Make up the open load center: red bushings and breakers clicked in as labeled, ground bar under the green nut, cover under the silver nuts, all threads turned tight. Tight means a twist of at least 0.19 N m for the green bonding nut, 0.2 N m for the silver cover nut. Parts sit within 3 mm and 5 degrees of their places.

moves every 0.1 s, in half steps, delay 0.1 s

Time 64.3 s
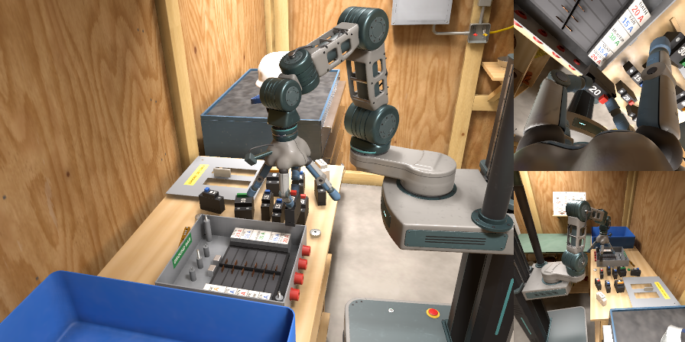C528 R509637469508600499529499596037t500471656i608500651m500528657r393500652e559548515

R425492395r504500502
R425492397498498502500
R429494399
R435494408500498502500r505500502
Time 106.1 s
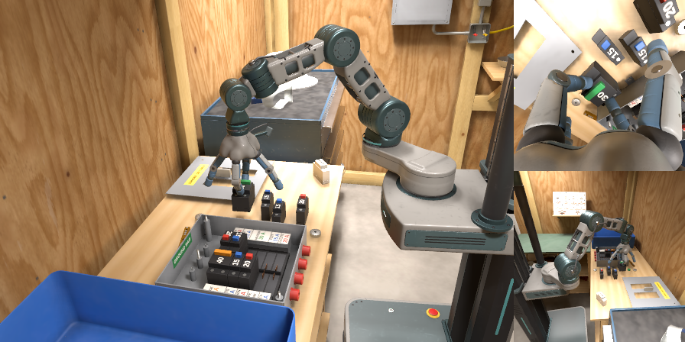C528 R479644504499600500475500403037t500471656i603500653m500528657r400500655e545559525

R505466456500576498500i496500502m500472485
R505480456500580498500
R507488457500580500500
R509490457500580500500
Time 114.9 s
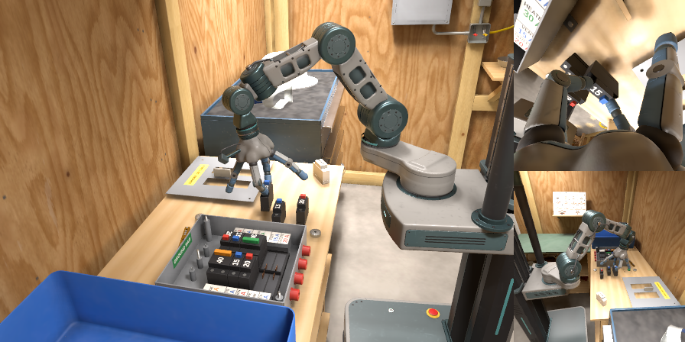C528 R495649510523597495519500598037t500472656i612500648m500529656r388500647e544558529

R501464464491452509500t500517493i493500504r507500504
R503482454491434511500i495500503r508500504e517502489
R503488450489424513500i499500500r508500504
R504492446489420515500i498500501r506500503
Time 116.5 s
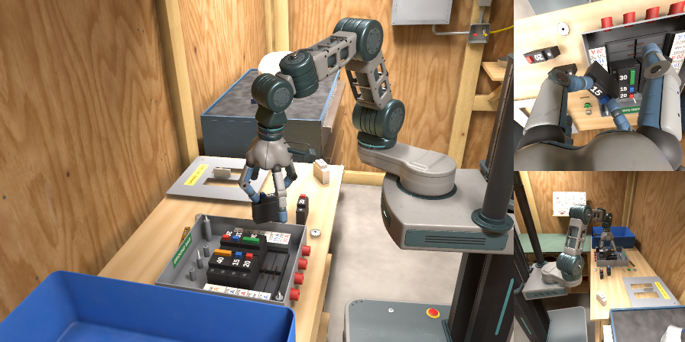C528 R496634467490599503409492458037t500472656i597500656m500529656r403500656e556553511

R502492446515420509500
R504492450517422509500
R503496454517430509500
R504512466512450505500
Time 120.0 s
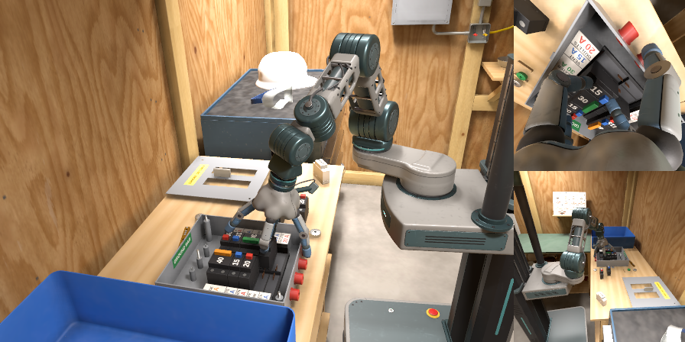C528 R495655451477597505474499403038t500472656i597500656m500529656r403500656e551559496

R502490500t500496500m500504500
R502470504
R505452514500500496500
R515454541499500488500t500497500i512500493m500502500r487500493
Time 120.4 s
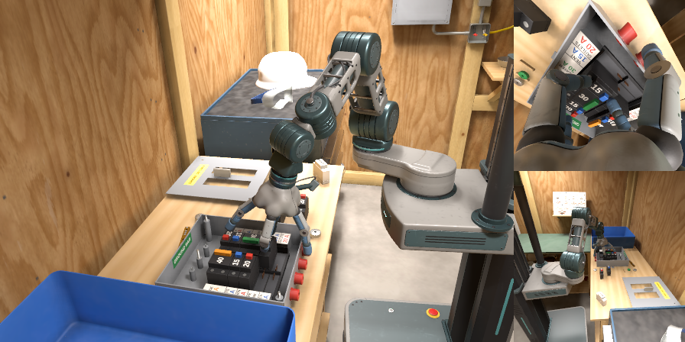C528 R495652451477597505474499403045t500468656i597500656m500533657r403500656e552558497

R527468568497500482500t500497501i518500490m500502501r480500488
R539490596494500474500t500497501m500502501r480500487
R548508613494500468500t500497501i517500488m500502501r485500488
R550516619492500467500r492500493e520494581
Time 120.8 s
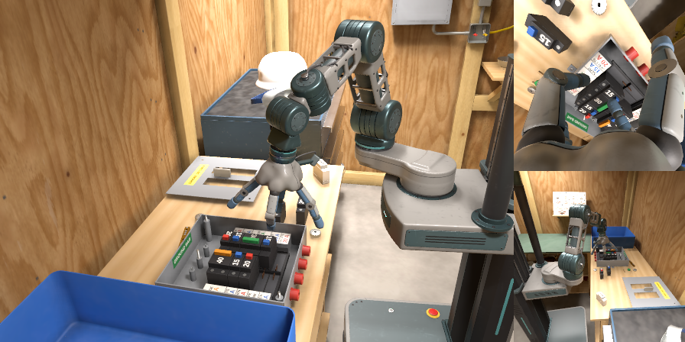C528 R501645464489599503474500403051t500465657i612500648m500535657r386500647e556553509

R550518619492500468500i509500493m500501500r494500495e519500573
R550516615492498468500m500501500r496500497e512502563
R545516603494498470500
R534514580494500476500i501500499r499500499
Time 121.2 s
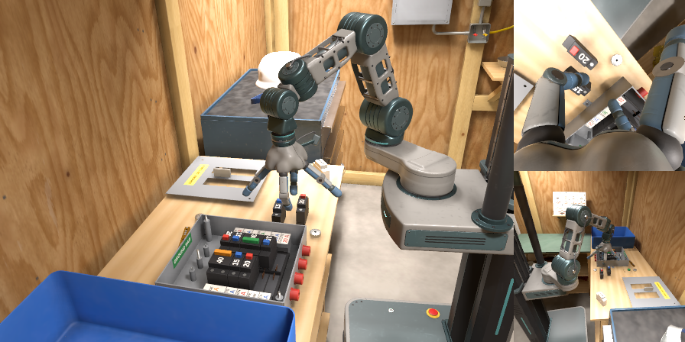C528 R513648489511599497475500403054t500463657i623500639m500536658r377500639e561552525

R524510554497500484500
R512504527499500492500
hold
hold
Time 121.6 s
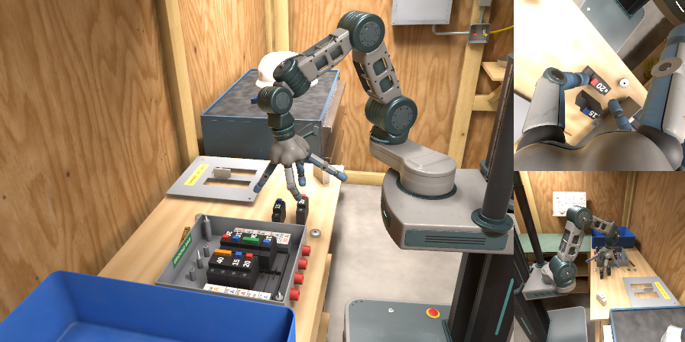C528 R519650502523597494475500403054t500463657i624500638m500537658r376500638e561553531

hold
R502520500
R504538498500502500500
R506540498
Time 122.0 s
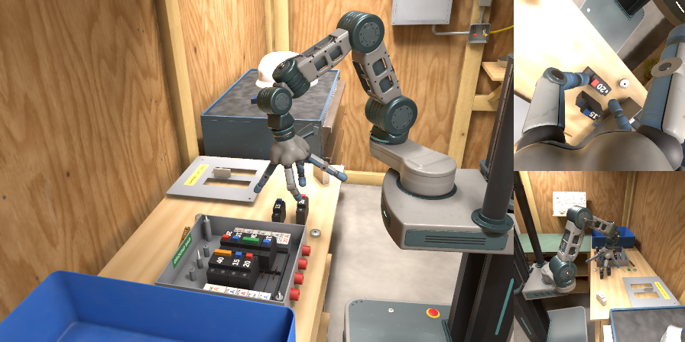C528 R519652502523597494475500403054t500463657i624500638m500537658r376500638e561553530

R504532498t500505500m500494500
R504520500t500512500m500487500
R502510500
R500502500500500500500t500502499m500495498
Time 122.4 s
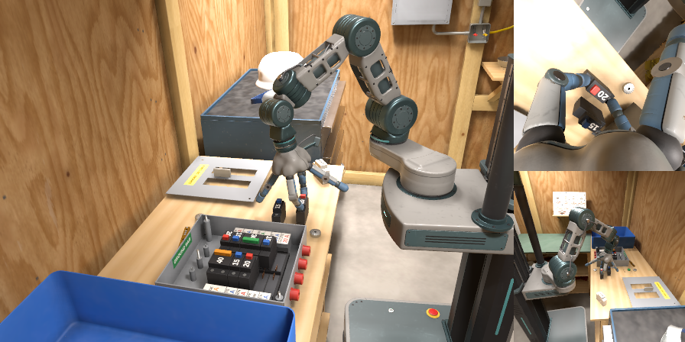C528 R520659501523597494474500403045t500468657i624500638m500532658r376500638e558555529

Rt500508496i498500502m500487494r502500502
Rt500515492i494500505m500476487r506500505
Rt500519491i493500506m500472485r507500506
R500496500i493500506r507500506
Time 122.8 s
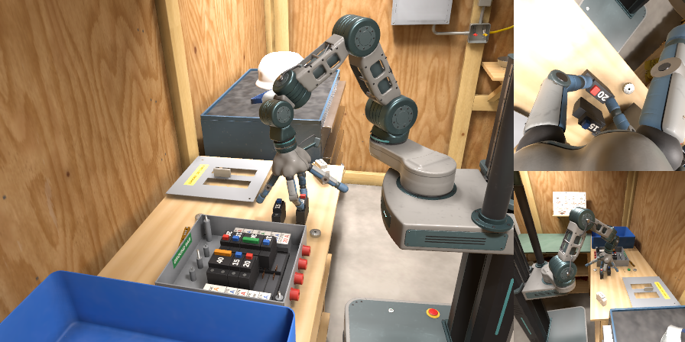C528 R520659501523597494474500403038t500471657i622500640m500528657r378500640e558555529

R500474498500502500500t500519492i493500505m500472486r507500505
R498448494502508500500t500518492i493500505r507500505
R495428484508526501500i493500505r507500505
R490422471514548505500i493500505r507500505
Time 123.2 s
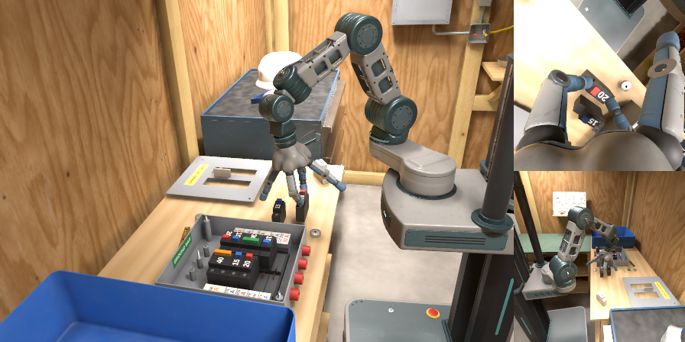C528 R520653501523597494472500404037t500471656i613500647m500528657r387500647e560553530

R487436459517566507500i493500505r507500505
R487460455517576507500
R485478453515580509500
R485488453515582509500i501500500r499500499
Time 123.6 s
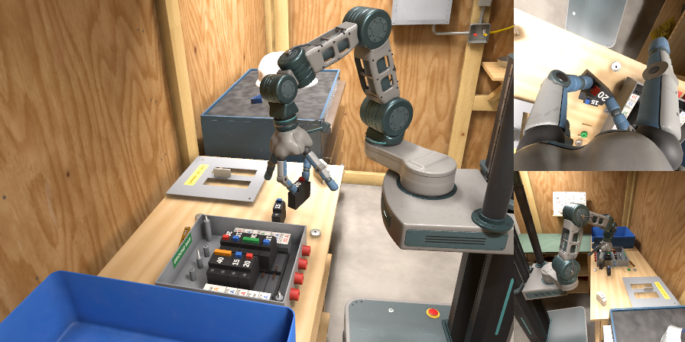C528 R517640493516599496432508427037t500471656i606500652m500528657r394500652e564550528

R487494453513582509500
R485496453509582511500i503500498
R485496453507582512500i503500498r502500501
R487494453507582512500r504500502e494506478
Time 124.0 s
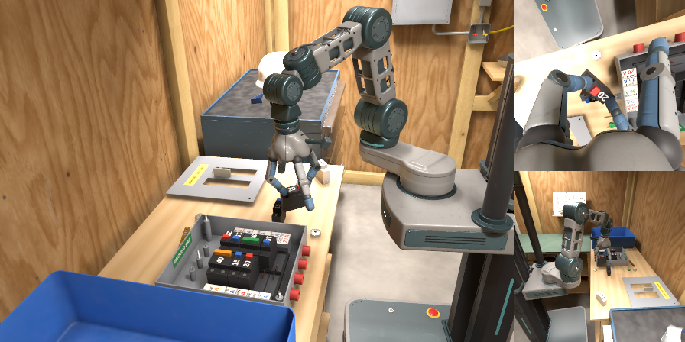C528 R513639483507600498402507480037t500471656i607500652m500528657r393500651e564549523

R487494453505582512500
R487494455503582514500m500471485r504500502
R485496453501580514500r504500502
R485496451499580514500
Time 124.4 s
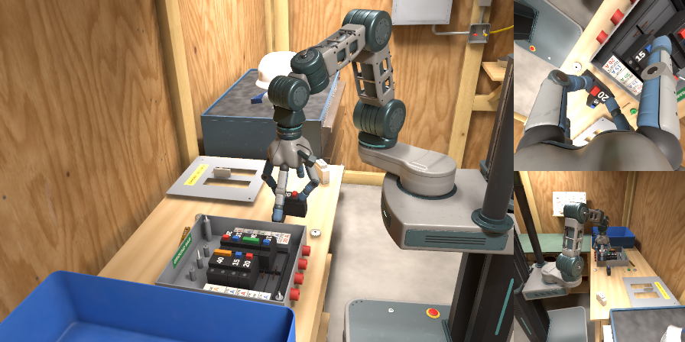C528 R510637473498600501409498541037t500471656i609500650m500528657r397500653e562550518

R485494453497582514500r504500502
R487494453495582514500
R487496453493580517500
R487496453491580517500
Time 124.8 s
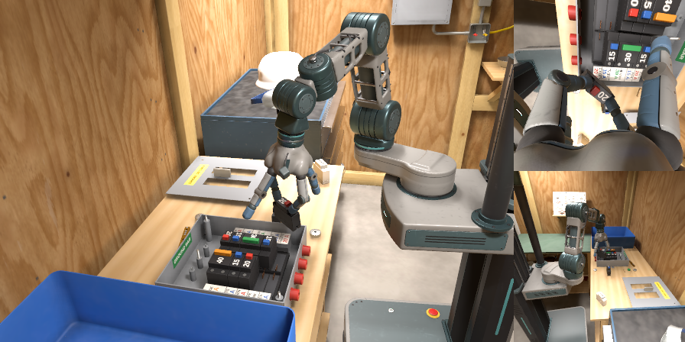C528 R506636462489599503450491586037t500471656i609500650m500528657r401500655e560551511

R487494453489580517500
R487496455489574517500
R490496465491558513500
R492496476493542509500
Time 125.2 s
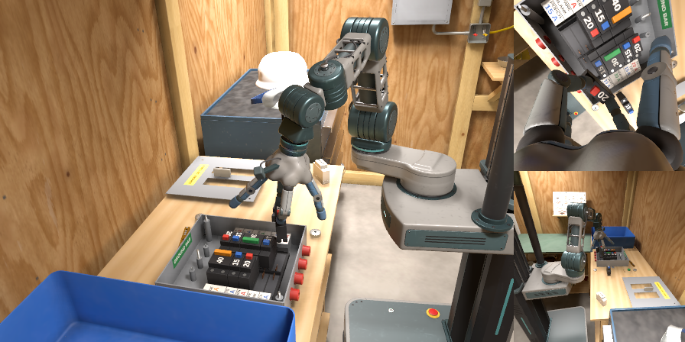C528 R503636452480598506507496600037t500471656i609500650m500528657r402500656e558552502

R495498488496522506500
R500500496498506502500
hold
hold
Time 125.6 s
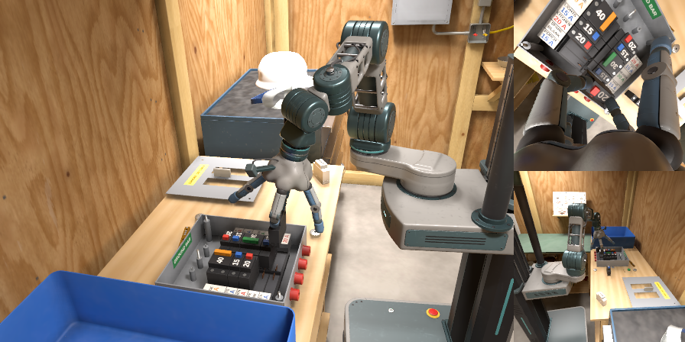C528 R502635449477597507527500596037t500471656i609500650m500528657r402500656e557553499

R500520502e500514498
R502544502500498500500e498516496
R500558504
R498560502
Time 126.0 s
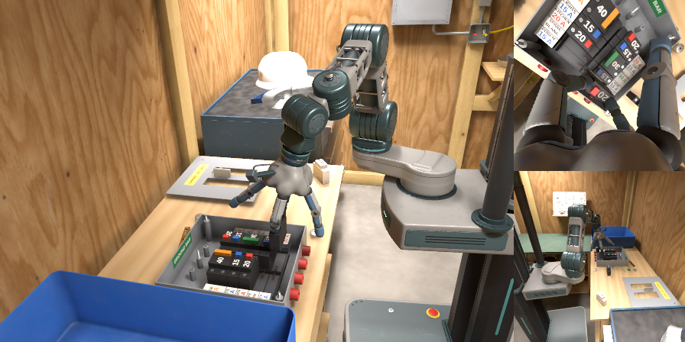C528 R502640449477597507526500596037t500471656i609500650m500528657r402500656e557555499

R496552500
R496540500
R498528500
R500522502
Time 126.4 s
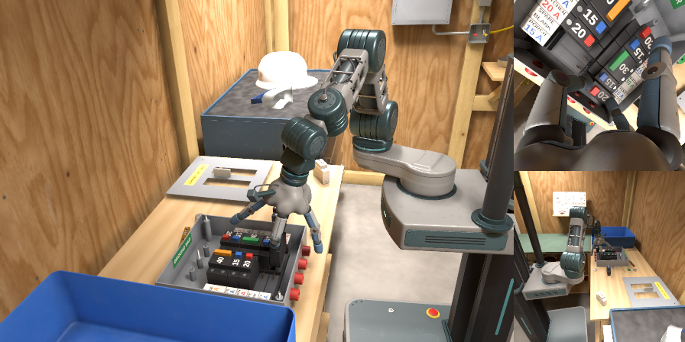C528 R501651449477597507526500597037t500471656i609500650m500528657r402500656e555557496

R500518502
R500516500
R500516500
R498522500
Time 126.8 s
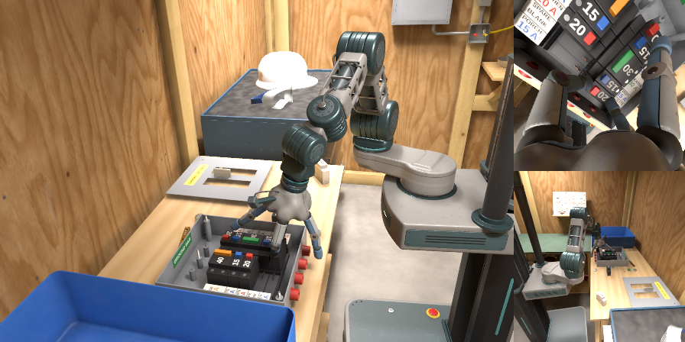C528 R501655449477597506526500596037t500471656i609500650m500528657r402500656e554558495

R498528500
R498532500
hold
R498530502
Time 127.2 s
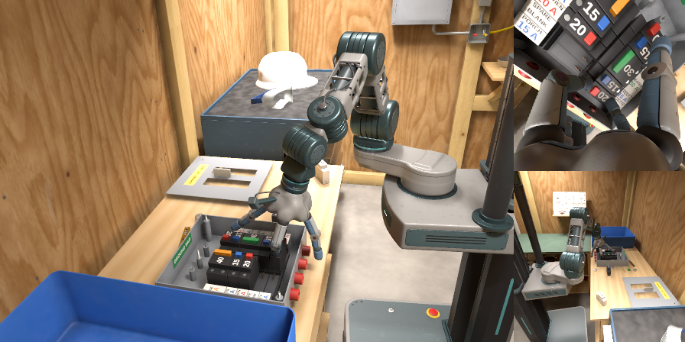C528 R501655449476597506526500596037t500472656i609500650m500528656r402500656e554559495

R498512502
R498496502
R500492502
hold
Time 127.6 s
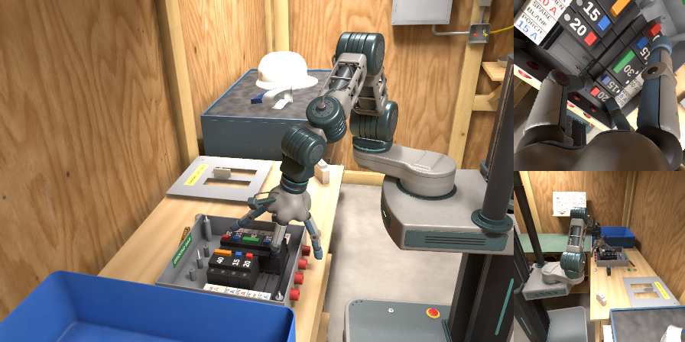C528 R501655449477597507526499597037t500472656i609500650m500528656r402500656e554558495

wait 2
R498496500t500510497m500485494
Rt500500499m500500499
Rt500498500m500502500
R500490502t500496500m500504500
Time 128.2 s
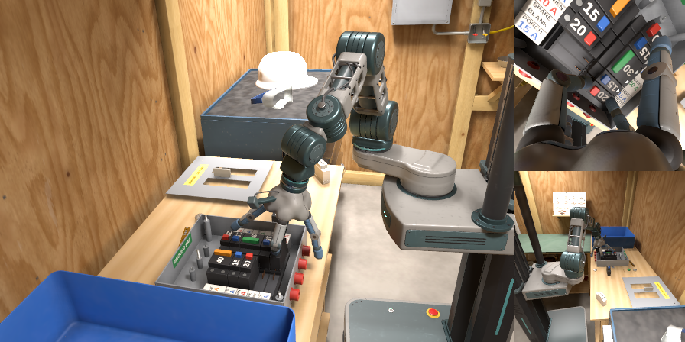C528 R501655449477597506526500597040t500470657i609500650m500529657r402500656e554558495

R502468506t500496500m500503500
R507450514500498500500
R517452543500494498500t500498500i507500495m500504500r487500493
R528464578500488498500t500498501r482500489
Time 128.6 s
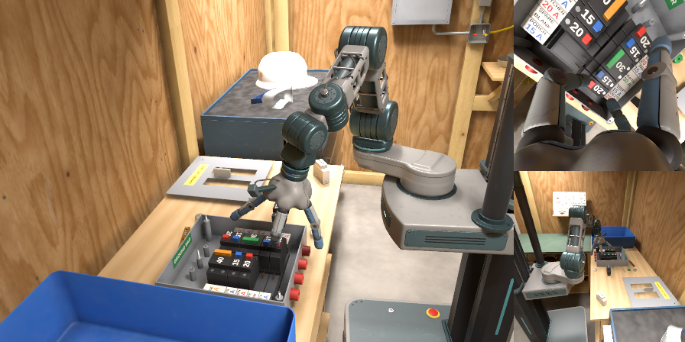C528 R502647452477597506525500597048t500466656i609500650m500533657r402500656e556556499

R537482606500484500500r482500488
R544500619502482498500i506500495r486500490
R547508625502480498500i506500495m500501500r490500492
R545508625500480498500i506500495r493500494
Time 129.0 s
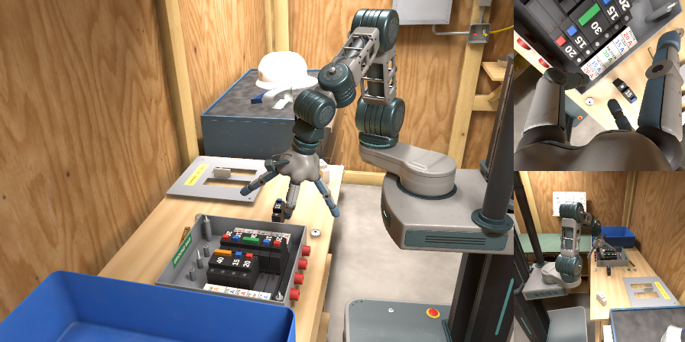C528 R510644475477597503513500599052t500464657i617500644m500536657r382500643e567550517

R547508625500482498500i505500495
R547510625500482498500i504500496
R545508625500482498500i503500497r499500499
R545508625502482500500t500499500m500501500r499500499
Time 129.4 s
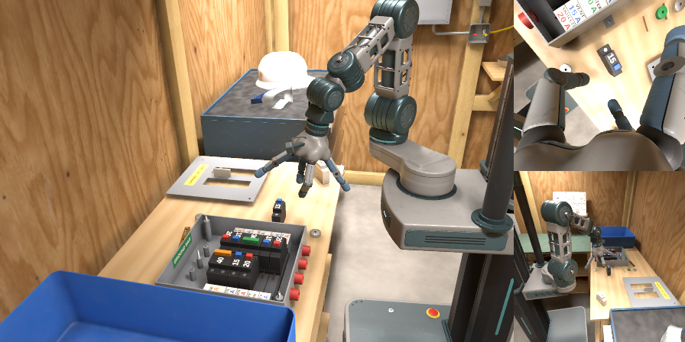C528 R521646502477597499498501600053t500464657i623500639m500536657r377500639e584546536

R545508623502482500500
R547508623500482500500e585500510
R545508625500482500500e574500497
R549508625502480500500e556500494
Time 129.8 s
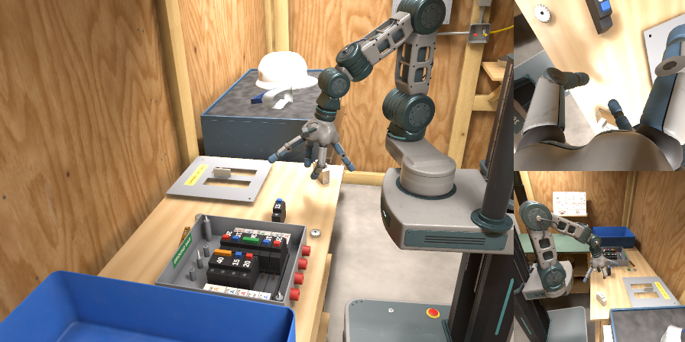C528 R531648529476597496484500599054t500463657i624500638m500537657r376500638e604546544

R541508621502482500500e540502497
R538508612500484500500
R532506586500488500500
R522504557500492500500
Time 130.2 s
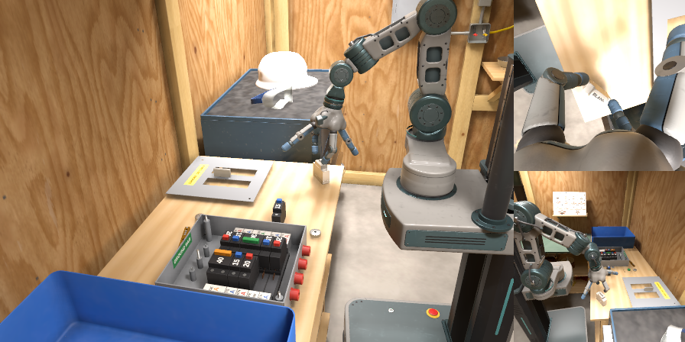C528 R540650553477597493471500596055t500463657i624500638m500537657r376500638e613546543

R510502527502496500500
hold
R500500500
hold
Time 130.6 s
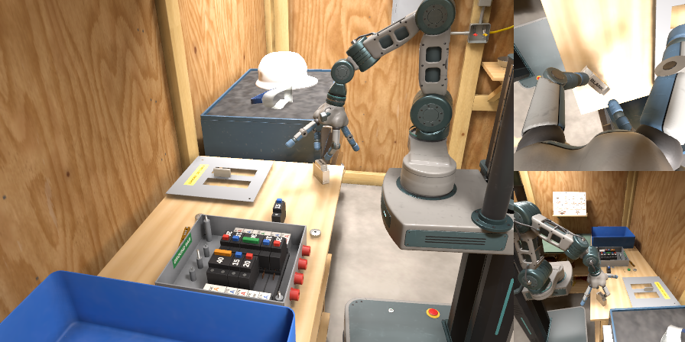C528 R542650559477597493468500595055t500463657i624500638m500537657r376500638e614547544

R500502500
R498518498
R498536494
R496540496
